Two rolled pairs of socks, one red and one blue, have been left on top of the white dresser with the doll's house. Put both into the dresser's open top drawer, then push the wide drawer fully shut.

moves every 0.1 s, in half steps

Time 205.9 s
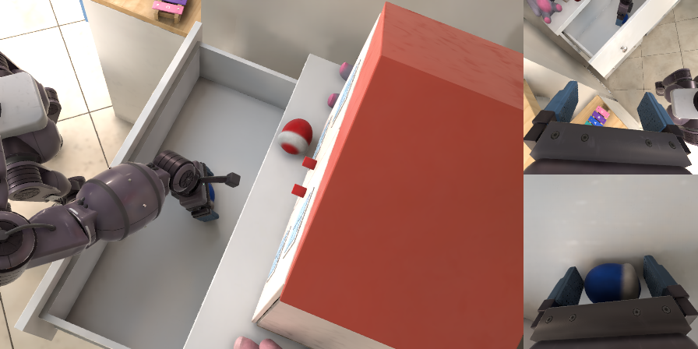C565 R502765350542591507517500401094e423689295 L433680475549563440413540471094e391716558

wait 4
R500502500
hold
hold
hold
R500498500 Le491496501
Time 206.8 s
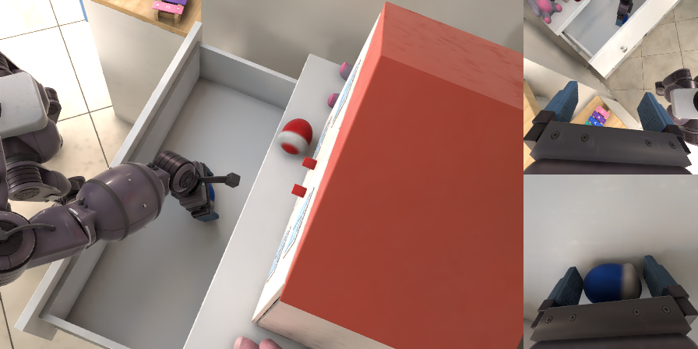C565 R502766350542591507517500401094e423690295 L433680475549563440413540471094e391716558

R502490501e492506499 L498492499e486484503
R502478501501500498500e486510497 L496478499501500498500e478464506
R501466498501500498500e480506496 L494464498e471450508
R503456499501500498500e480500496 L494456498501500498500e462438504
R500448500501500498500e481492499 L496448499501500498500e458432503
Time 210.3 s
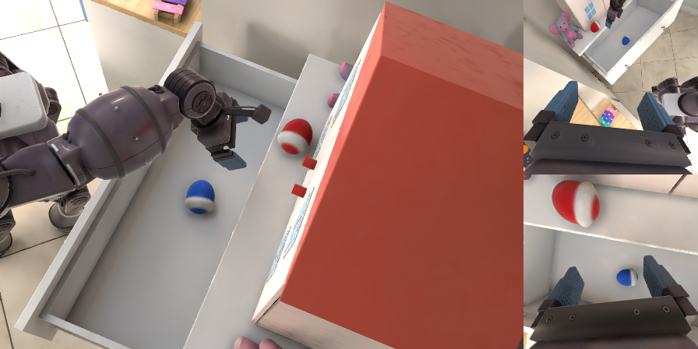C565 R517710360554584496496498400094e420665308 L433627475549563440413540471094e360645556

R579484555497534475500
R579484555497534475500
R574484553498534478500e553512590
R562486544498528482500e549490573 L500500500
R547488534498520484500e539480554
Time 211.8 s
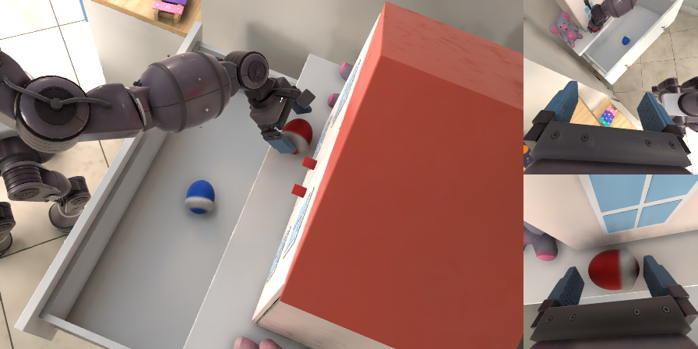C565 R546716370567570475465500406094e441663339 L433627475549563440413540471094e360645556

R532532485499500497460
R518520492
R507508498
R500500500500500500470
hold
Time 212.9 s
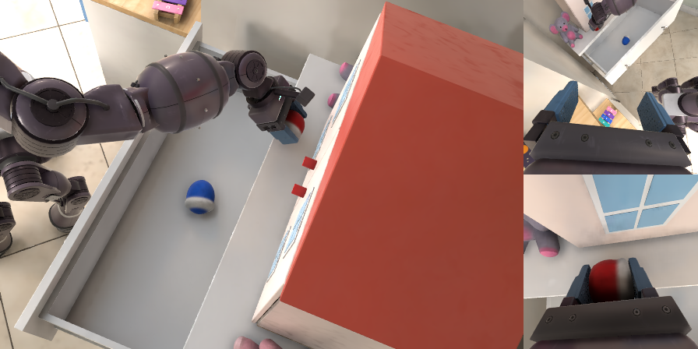C565 R544713370567571477469499405054e440660334 L433627475549563440413540471094e360645556

R417496531505474515500
R431504527504478512500
R459504516501486509500
hold
hold
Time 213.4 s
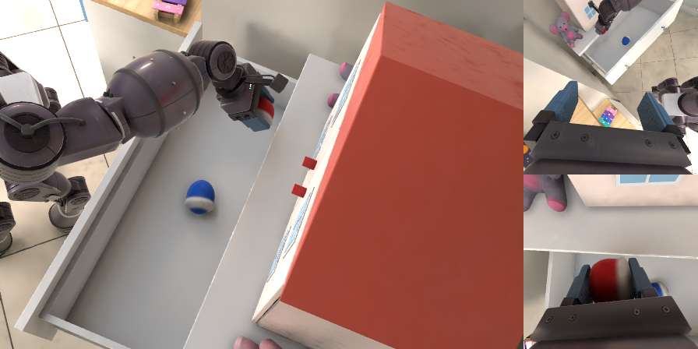C565 R528712377562578490486499401054e436658324 L433627475549563440413540471094e360645556

hold
hold
R488522504501490503500
R477548508502478507500
R468576509501470509500
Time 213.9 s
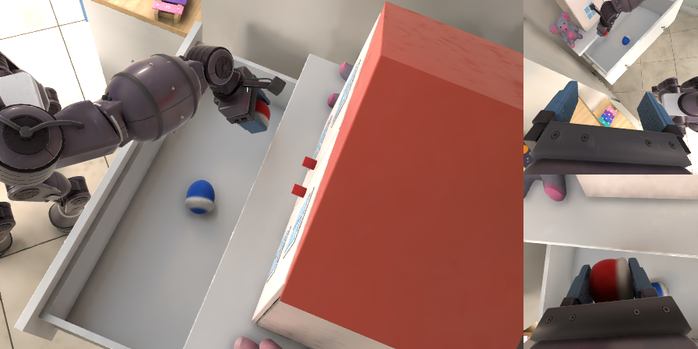C565 R526717377561579495493499400054e435660323 L433627475549563440413540471094e360645556

R466588510501468509500
R466602510499472508500
R473606509500476506500
R483608506500484504500
R490606503
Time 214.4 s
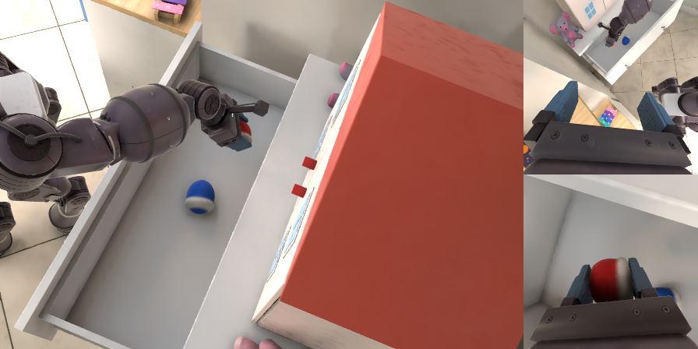C565 R519743379555583508516499401054e431670326 L433627475549563440413540471094e360645556

R497598501e495544545
R498588499500500500540
R500568500501500498540
R497554501500500500540
R500530500500500500539
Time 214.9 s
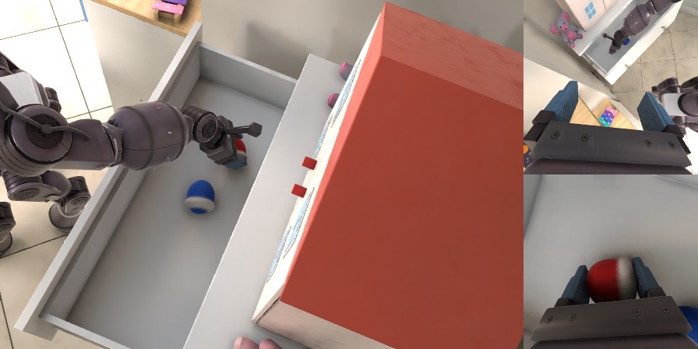C565 R518762380555583509517500401065e430679337 L433627475549563440413540471094e360645556

hold
hold
hold
hold
hold
R497466501
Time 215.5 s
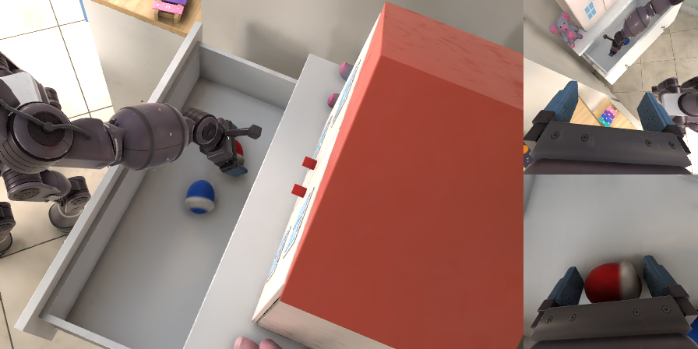C565 R518765380555583509517500401094e430680338 L433627475549563440413540471094e360645556

R494430500500500500460
R487402499500502500460
R477398497499506502460
R469394496499512502500e496446438
R459398495501516503500e495448442
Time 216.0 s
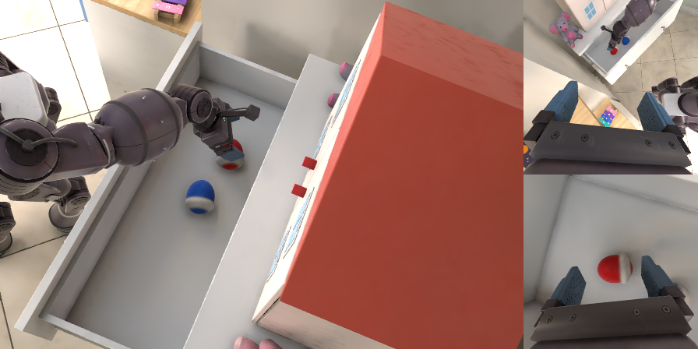C565 R515745379555583507513499401089e429669323 L433627475549563440413540471094e360645556

R445404493501520503460e488454444
R432414492501522503460e483460446
R419426494499522502460
R407442495499522504460
R397462500500522504460
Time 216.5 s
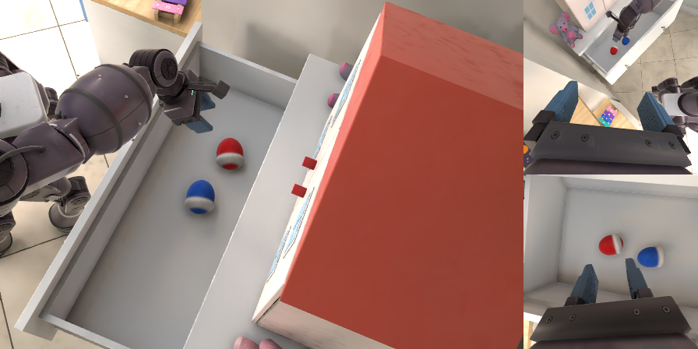C565 R495721378554584496493500400039e425660310 L433627475549563440413540471094e360645556

R392478502501520503462
R387492503499520502500
R386498504499520502500e477510482
R386500504500518504500
R386504504500518504500
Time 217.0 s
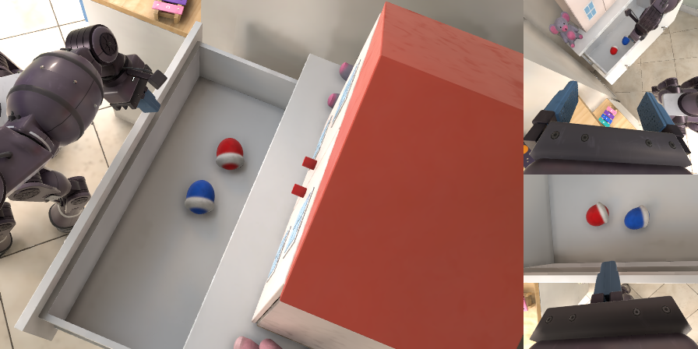C565 R470718379552585488478500402000e418661304 L433627475549563440413540471094e360645556

R393524503499518502500
R407550502499516502500
R443578497499512502500
R478596496e484538513
R501594496e516506519
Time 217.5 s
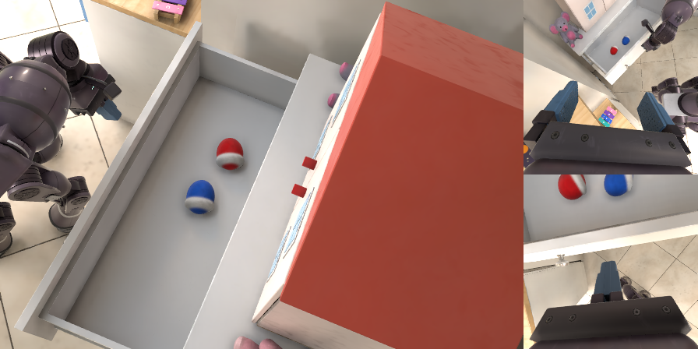C565 R448732379548586482465499406000e411672305 L433627475549563440413540471094e360645556

R508576497e541482523
R508542497e533480515
Re513490505
R498500499
hold
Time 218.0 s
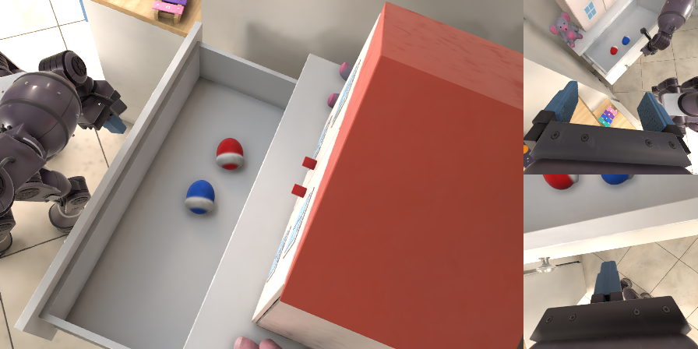C565 R450743378549585482465499406000e416669308 L433627475549563440413540471094e360645556

R504500500
R519500495
R537500487
R548500482
R553500480
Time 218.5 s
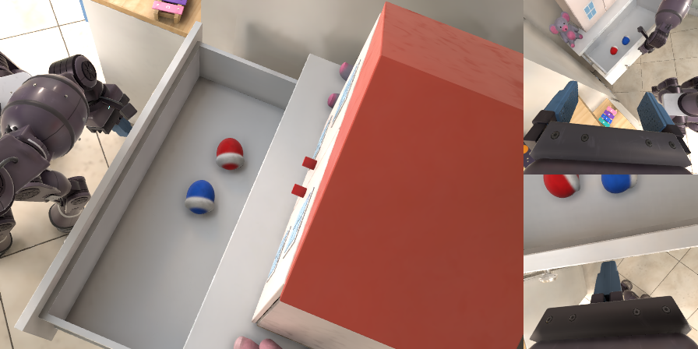C565 R455743376549586482465500406000e417667307 L433627475549563440413540471094e360645556

R565500476499500497500
R580500472498502493500
R588500468498502493500
R591500467497500492500e519482507
R593498466497500492500
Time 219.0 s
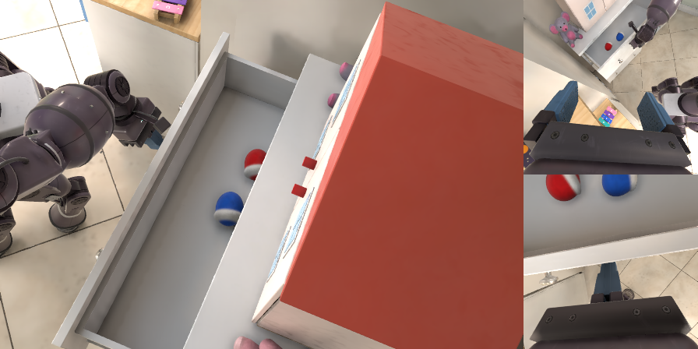C565 R472743370551584481465500406000e421664308 L433627475549563440413540471094e360645556

R593498466497500492500
R593498466498500493500
R591498467498500493500
R591498467498500495500
R591498467496500494500
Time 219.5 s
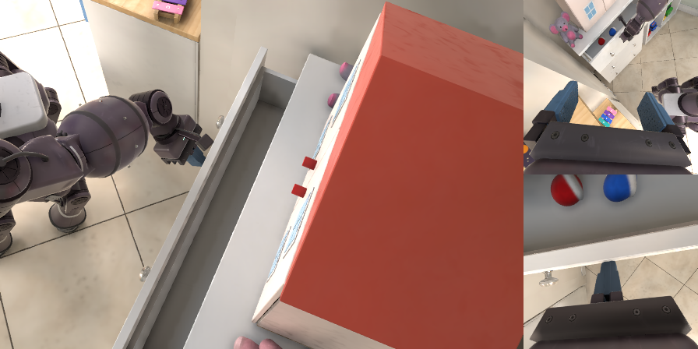C565 R496743361555581479465500406000e425662312 L433627475549563440413540471094e360645556

R591498467497500492500
R585498469498500493500e523500529
R572498475498500495500e521498528
R560500479500500496500
R545502484
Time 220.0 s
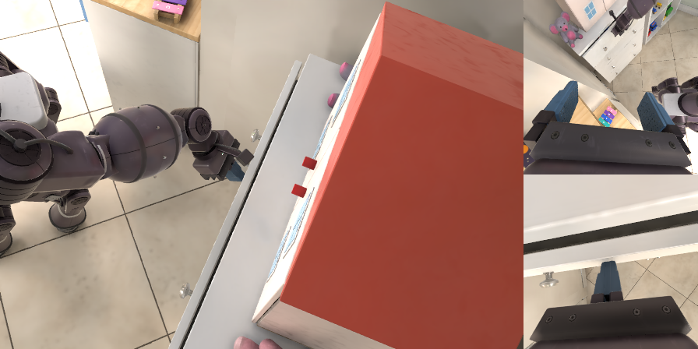C565 R518742353559577478465500406000e430663319 L433627475549563440413540471094e360645556

R538502485499500497500
R532500489
R527500491
R515500495
R504500500
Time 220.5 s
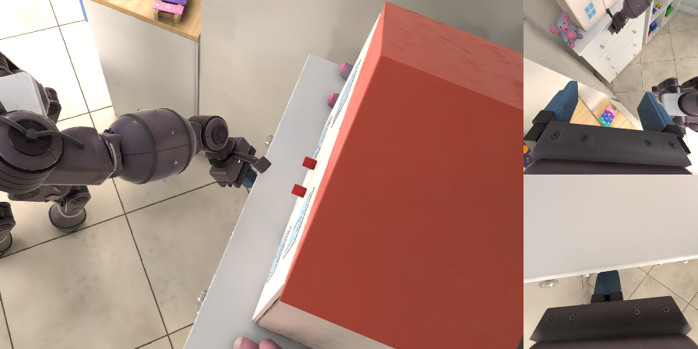C565 R526742350560577477465499406000e433664323 L433627475549563440413540471094e360645556

hold
hold
R477496508
R450492517501500503540
R428482525501500503540
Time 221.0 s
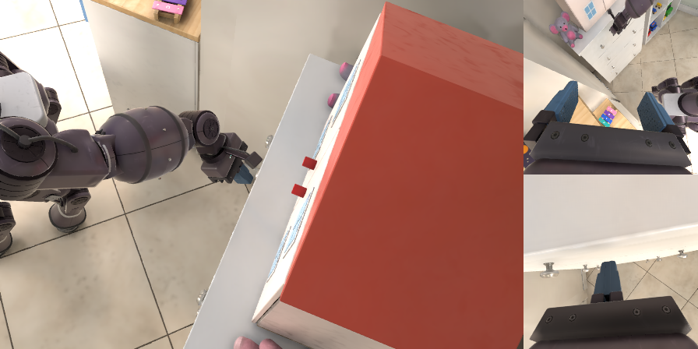C565 R521741352560577477465500406000e431663320 L433627475549563440413540471094e360645556

R421472527502500505540
R422464529503500508540
R428460525504500510540
R440466521503500510540e493466474
R457476515502500507540
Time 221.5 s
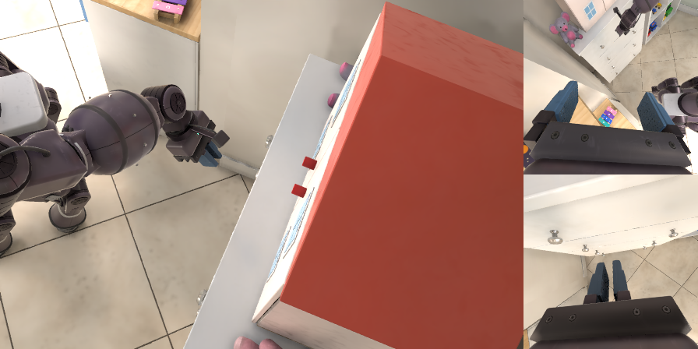C565 R502732359555581480466500406018e427656310 L433627475549563440413540471094e360645556

R479488509500500504540
R493496502501500503540
R498500499500500500540
R500500500500500500540
hold
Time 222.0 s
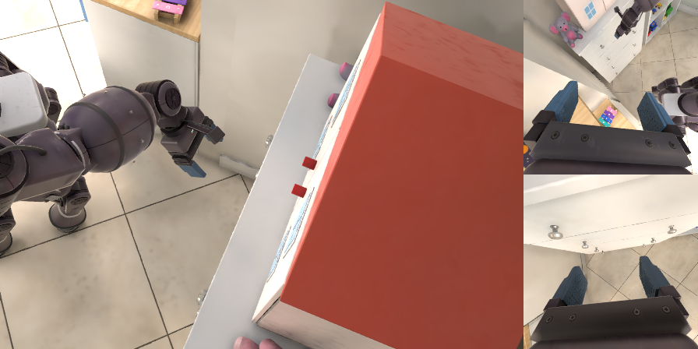C565 R500731360554582480466500406090e427654309 L433627475549563440413540471094e360645556

hold
hold
hold
hold
hold
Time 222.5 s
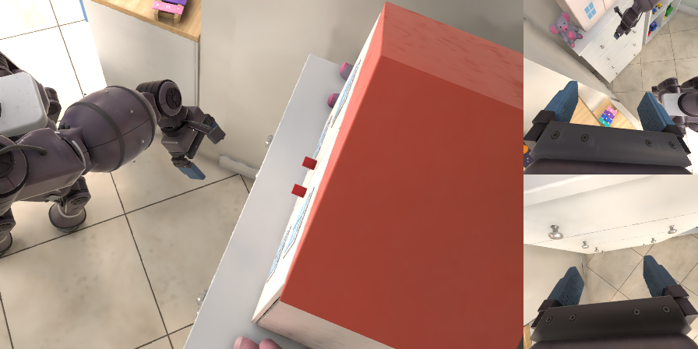C565 R500731360554582480466500406094e427654309 L433627475549563440413540471094e360645556

hold
hold
hold
